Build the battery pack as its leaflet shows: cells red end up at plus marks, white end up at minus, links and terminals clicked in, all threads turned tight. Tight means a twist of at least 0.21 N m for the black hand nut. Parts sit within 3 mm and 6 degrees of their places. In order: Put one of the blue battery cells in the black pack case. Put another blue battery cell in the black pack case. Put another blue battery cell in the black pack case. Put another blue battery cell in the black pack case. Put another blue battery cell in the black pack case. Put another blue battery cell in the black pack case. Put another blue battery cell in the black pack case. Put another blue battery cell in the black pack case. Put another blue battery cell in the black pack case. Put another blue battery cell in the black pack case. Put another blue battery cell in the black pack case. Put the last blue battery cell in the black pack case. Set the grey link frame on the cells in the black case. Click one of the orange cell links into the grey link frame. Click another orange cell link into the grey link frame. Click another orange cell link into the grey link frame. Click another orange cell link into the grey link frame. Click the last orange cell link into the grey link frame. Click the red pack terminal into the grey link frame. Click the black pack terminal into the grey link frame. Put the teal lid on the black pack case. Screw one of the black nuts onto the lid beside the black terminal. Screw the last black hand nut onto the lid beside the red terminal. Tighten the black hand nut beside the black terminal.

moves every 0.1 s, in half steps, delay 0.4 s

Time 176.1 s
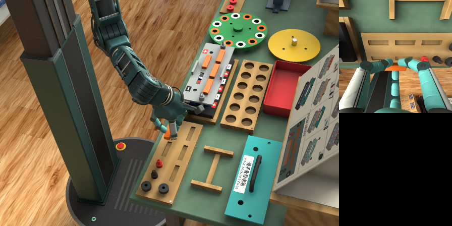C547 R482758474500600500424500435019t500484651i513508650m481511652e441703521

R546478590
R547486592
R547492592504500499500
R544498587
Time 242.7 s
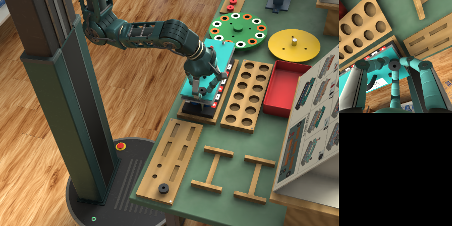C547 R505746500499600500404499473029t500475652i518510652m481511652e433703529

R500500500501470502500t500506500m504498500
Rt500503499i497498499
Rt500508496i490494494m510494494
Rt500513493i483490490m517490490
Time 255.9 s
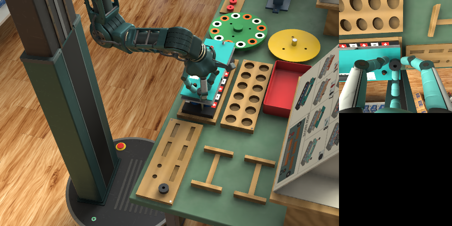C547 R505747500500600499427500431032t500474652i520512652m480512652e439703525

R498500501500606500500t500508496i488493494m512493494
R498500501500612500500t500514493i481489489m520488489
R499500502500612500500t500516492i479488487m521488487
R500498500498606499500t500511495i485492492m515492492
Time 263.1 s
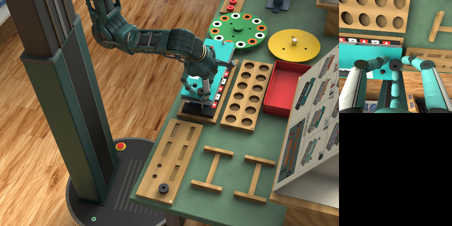C547 R505747500500600500437500423035t500473653i522513653m478513653e441703524

Rt500509495i487493493m514492492
Rt500510495i486492492m514492492
R498500499499532502500t500511495i484491492m516491491
R498500499499578502500i484491491m516491491
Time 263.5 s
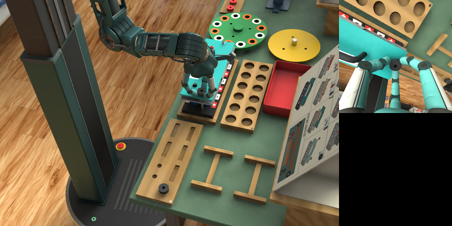C547 R505747500501600501462501408026t500479653i518510653m482511653e445703521

R498498499500606500500t500512495i483491491m517490491
R498498499498612499500t500514493i481489489m519489489
R498500499498612499500t500515493i479488488m521488488
R499500498498610499500t500514493i481490489m519490489
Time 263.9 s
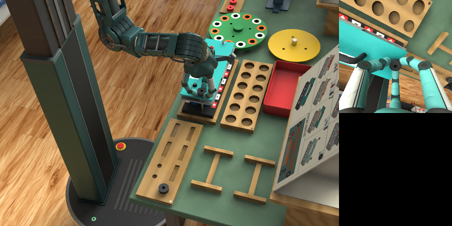C547 R505747500499600501446500416023t500480652i517510652m483510652e442703524

R499498498498590499500t500506498i491495496m509495496
R499498498498560499500t500499500i501500500m499500500
R499498498498502499500t500499500
R496500499500438500500t500498500i502501500m499501500
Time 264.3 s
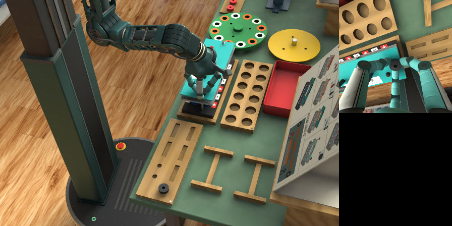C547 R505747500499600501402500483023t500480652i517510652m484509652e431703530

R498500499500402500500t500498500i502501500m499501500
R501500498501390498500t500498500i503502500m498501500
R502500499501388498500t500498500
R502500501500388500500t500499500i500500501m501500500
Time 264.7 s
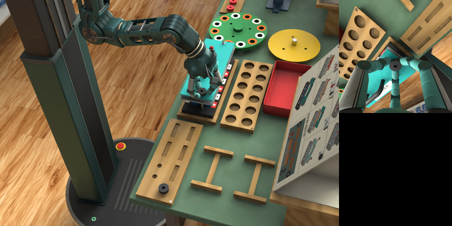C547 R505747500500600500401500512027t500478652i518511652m482511653e430703530

R500500500502408501500i496498500m504498500
R501498498502438501500i496498500
R501498498499494502500t500501500i499499500m501500500
R500500500499560502500t500505498i494497497m505497497
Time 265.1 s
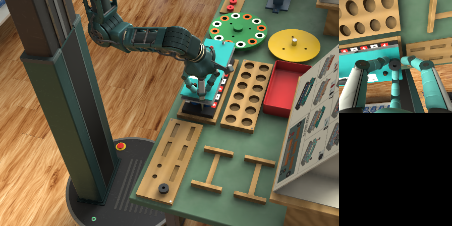C547 R505747500500600500421500439031t500475652i521512652m480511652e438703526

R499500502500600500500t500511496i487492493m513492493
R499500502500612500500t500516493i480489488m520488488
R499500502500612500500t500515493m520488488
R501498502500612500500i483490490m518489489
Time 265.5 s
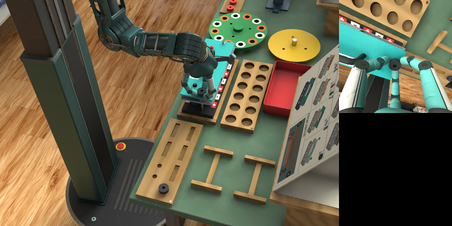C547 R505747500500600500447500415028t500475652i519511653m482510653e442703523

R502498501499594498500t500507497i492495496m509495495
R502498501497564497500t500499500i501500500m499500500
R502498499499508498500i501501500m499501500
R502498499500444500500t500498500i502501500m499501500
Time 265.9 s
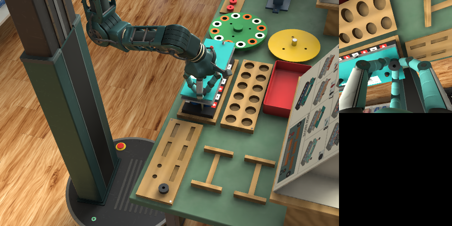C547 R504747500499600501405499470022t500478651i515509651m484509652e434703529

R502500499500406500500t500498500i502501500m498501500
R502500499501392498500t500498500
R500500500501388498500
R500500500500388500500t500501500
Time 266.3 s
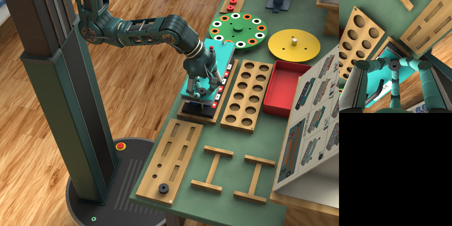C547 R504747500500600501401500513026t500476651i517510651m483510652e429703531

R500500500500404500500t500503501i498499501m503498500
R500500500502434501500i502501501
R500500500501488502500t500503501
R500500500499554502500t500505500m499500500
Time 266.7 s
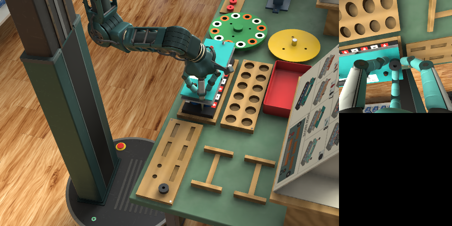C547 R505747500500600500419500441030t500474652i519511651m481511652e438703527

R500500500499596502500t500502499i497498499m503498499
R498500499500610500500t500507497i490494496m510495496
R498500499500612500500t500511494i484491492m516491492
R500500500498612499500t500516492i481489489m520488488
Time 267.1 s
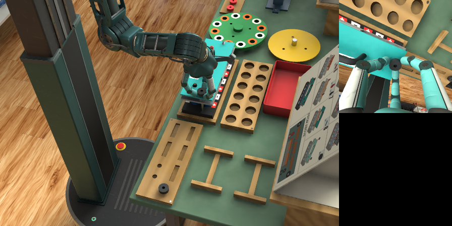C547 R505747500500600500449500414028t500477653i521512652m482510653e442703523

R502498499498594499500t500508497i491495496m510494495
R502498499499566498500t500499501i502501501m499501501
R501498498499514498500t500498501m498501501
R501498498498450499500t500498500i503502500m498501500
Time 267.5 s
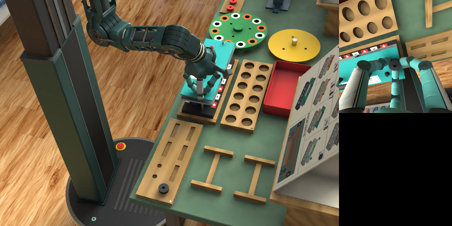C547 R504747500499600501405499469024t500478652i517510651m484509652e434703529

R501500498500406500500t500498500i503502500m498501500
R502502501502392501500t500497499i503502500m497502499
R502500501500390500500i502501500
R500500500500388500500t500499500m497502500
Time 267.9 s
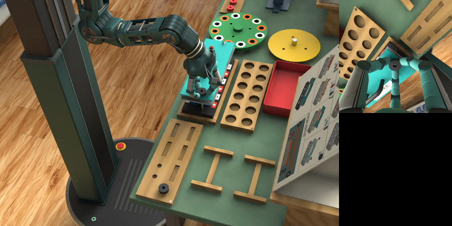C547 R505747500500600500401500514026t500477653i518510652m482510653e429703531

R500500500502400501500t500504500i497498500m504498500
R500500500502430501500i497498501m503498500
R500500500502460501500t500505500m504498500
R498500499501482502500t500500501i497498500m503498500
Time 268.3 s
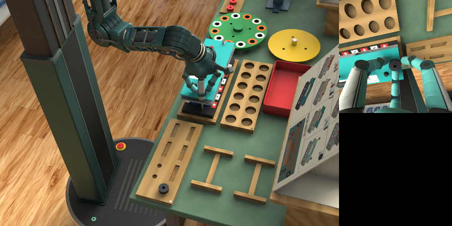C547 R505747500500600499418500443033t500474652i521512652m480512652e437703527

R500498500t500503499i497498499m504498499
Rt500507497i492495496m509495496
Rt500508496i491495495m510494495
R500500500500522500500t500509496i489494494m511493494
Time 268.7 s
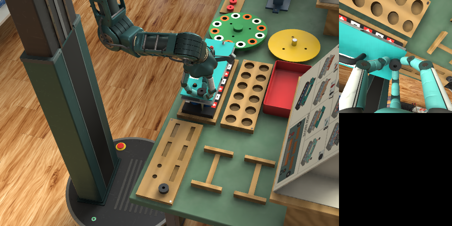C547 R505747500501600500460500408028t500477652i519511652m482511652e445703521

R500500500500566500500t500510496i487493494m513492493
R500500500500598500500t500511495i487492493m514492492
R500498500500610500500i486492493m515491492
R500498500498610499500t500513494i484491491m517490490
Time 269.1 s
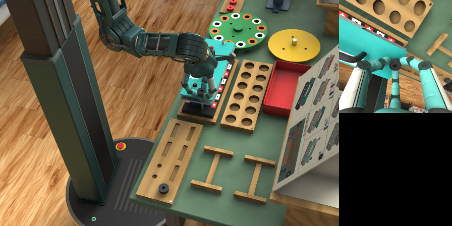C547 R505747500500600500462500408025t500478652i518510652m483510652e446703521

R498500499498610499500t500515493i482489490m519489489
R501498498498598499500t500508497i490494495m511494495
R501498498499570498500t500501500i499499500m501499500
R499498498499520498500t500499500i501501500m499500500
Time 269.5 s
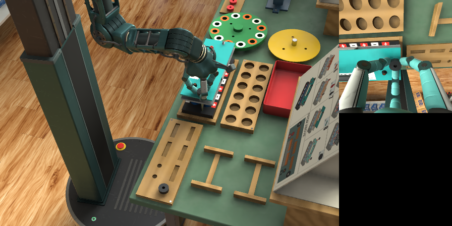C547 R505747500499600501415500448023t500479652i517510652m483510652e437703527

R498500499500456500500t500498500i501501500m499501500
R499500498499410502500t500498499i502501499m499501499
R501500498500392500500t500498500i502501500m498501500
R502500501501388498500t500498500i502501500m498501500
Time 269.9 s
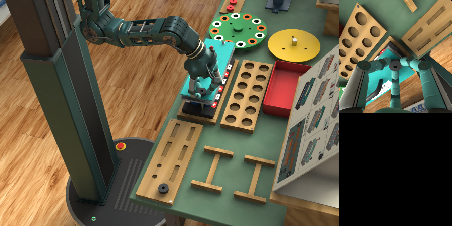C547 R505747500500600501401500515024t500479652i517510652m483510652e429703531

R501500502502386501500
R500500500502398501500t500503501i498499501m503498501
R500500500502428501500m504498500
R500500500502474501500t500504500i497498500
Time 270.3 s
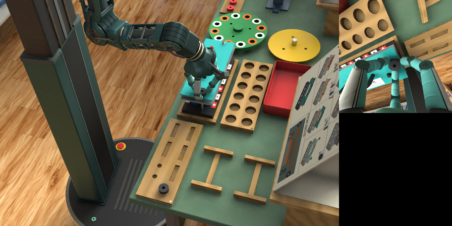C547 R505747500500600500407500463029t500476652i519511651m481511652e434703529

R500500500501540502500m503498499
R500500500499592502500t500508496i490494495m511494495
R498500501500610500500t500514494i484491491m518490490
R499498502500610500500t500517491i480489488m522487486
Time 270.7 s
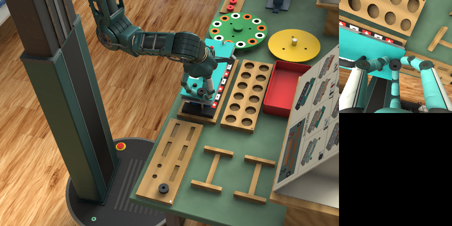C547 R505747500501600500456500410027t500477653i519511653m482510653e444703522

R499498502500612500500t500517492m521488487
R502498501498600499500t500510495i489493494m513493493
R502496501499572498500t500501500i498499500m502499500
R502496501499526498500t500499500i501501500m499501500
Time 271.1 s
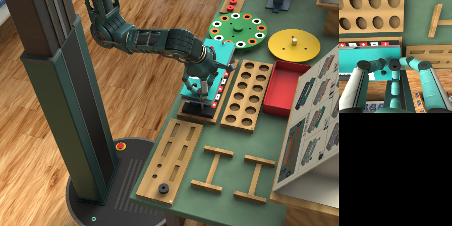C547 R505748500499600501416500446023t500478652i517510651m484510652e437703527

R500498500498462499500t500498500i502501500m499501500
R500500500498414499500t500498500m498501500
R502502499500394500500t500498500i502501500m498501500
R502500501500390500500t500497500i503501500m497502500
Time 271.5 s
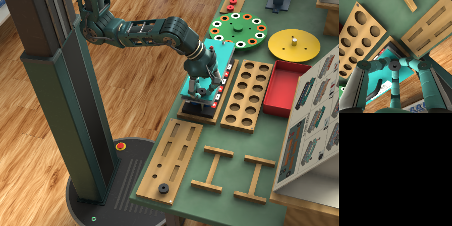C547 R505748500500600501401499513023t500478652i516509651m483510652e429703531

R500498500500388500500t500498500
R501500498502398501500t500505500i498499501m501500500
R501500498502424501500t500505500m501500500
Rt500505500
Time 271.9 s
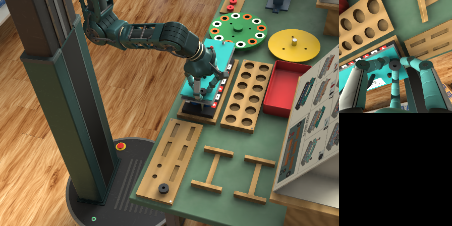C547 R505747500500600500406500465029t500475653i519511652m481511653e434703529

R498500501501534502500t500501499i499499499m502499499
R498500501501588502500t500507497i493496496m509495496
R498500501499610502500t500513494i485491491m516490491
R498500501500614500500t500517492i479488487m521488488
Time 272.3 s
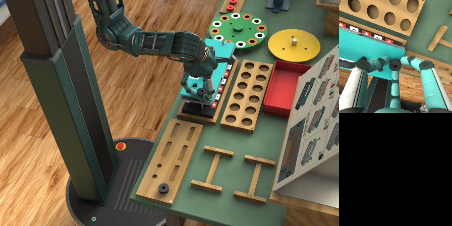C547 R505747500501600500453500412029t500477653i519511653m480511653e444703522

R498500501500612500500m519489489
R500498500498602499500t500510496i487492494m512493494
R500498500499576498500t500502499i497498499m502499499
R500498500t500499500i501501500m499501500
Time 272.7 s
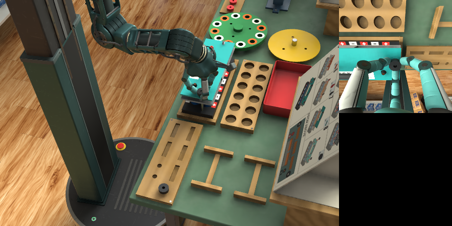C547 R505747500499600500412499453024t500479652i517510652m483510651e435703528

R500500500498470499500t500498500i502501500m498501500
R500500500498418501500t500498500i502501500m498501500
R500500500500394500500t500498500i502501500m498501500
R502500501502390499500
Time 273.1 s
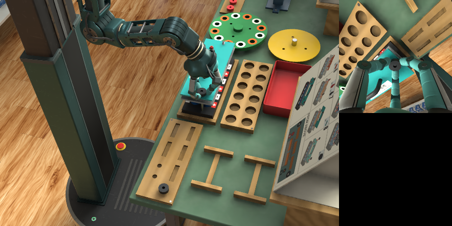C547 R505747500500600501401500512024t500479652i517510652m483510651e430703531

R502500499501388498500i502501500m499501500
R501498498500394500500t500503500i498499501m501499501
R501498498502422501500t500504501i497498501m502499501
R500500500502452501500m503498501
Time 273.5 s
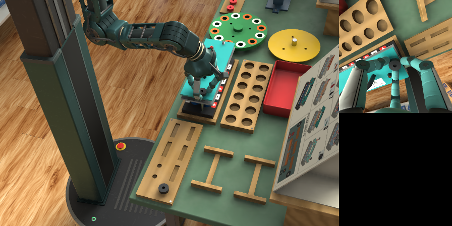C547 R505747500500600500410500457030t500476652i520511652m481511652e436703527

R500500500499478502500t500504500i496498500m503498500
R500500500t500506497i492496496m507496496
Rt500510495i487492493m513493493
R500500500502500501500i486492492m514492492
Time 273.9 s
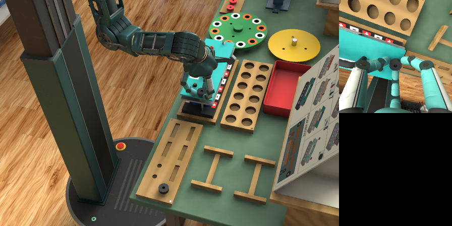C547 R505747500501600500452501412029t500477652i520511653m481511652e444703522

Rt500510495m513493493
R500498500500500500500i486492492m513492493
R500498500500510500500t500510495
R500498500500550500500
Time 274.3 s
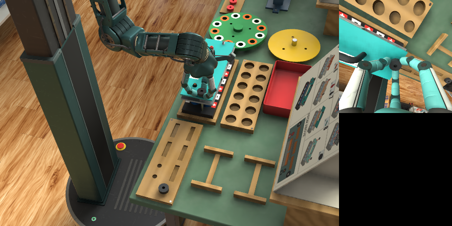C547 R505747500500600500461500408024t500479652i518510652m482510652e445703521

R500498500500592500500
R500498500498608499500
R500498500498610499500t500512494i485491491m516491491
R498498499500610500500t500514493i483490490m518490490
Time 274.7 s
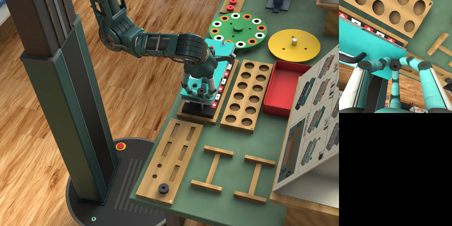C547 R505748500500600501459501409023t500480652i517510652m483510652e445703521

R501498498500604500500t500511495i487492493m513492493
R501498498498578499500t500503499i496498498m504498498
R501498498499540498500t500499500i501500500m499500500
R499498498498476499500t500498500i501501500m499501500
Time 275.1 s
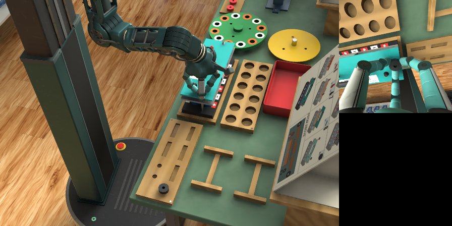C547 R505748500499600500408500461023t500479652i517510652m483510652e435703528

R498500499500420500500t500498500i502501500m499501500
R500500500500394500500t500498500i502501500m498501500
R502500501500390500500t500498500i502501500
R500500500500390500500i502501500
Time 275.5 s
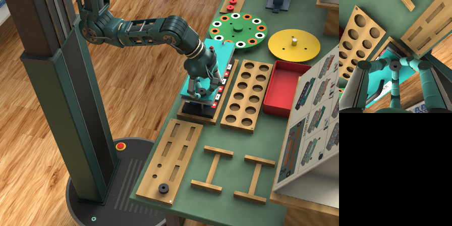C547 R505747500500600501401500514026t500478652i518510652m481511652e430703531

R500500500502392501500t500502500i498499500m502499500
R500500500502418501500t500504500i497498500m504498500
R501500498502456501500
R500500500501522502500t500502500i499500500m503498500
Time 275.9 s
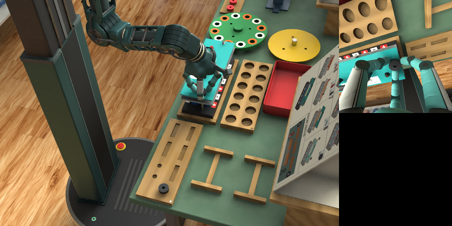C547 R505747500500600500419500441031t500475652i520511652m480512652e439703526

R498500499499580502500t500504498i495497497m505497497
R498500501500606500500t500509496i489494495m511493494
R498500501500612500500t500514494i483490491m517490490
R500500500500612500500t500516493i482490490m518489489
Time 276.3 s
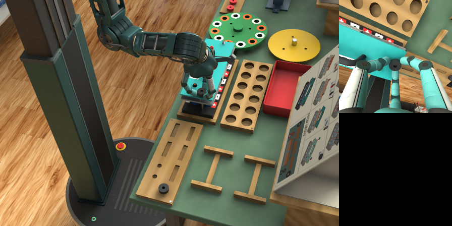C547 R505747500501600500456501410027t500477652i519511652m482511652e444703522

R502498501498606499500t500512494i486492492m514492492
R502498501499580498500t500504498i496498498m505497498
R502498501499544498500t500499500i501501500m499500500
R502498499498482499500t500498500i502501500m498501500
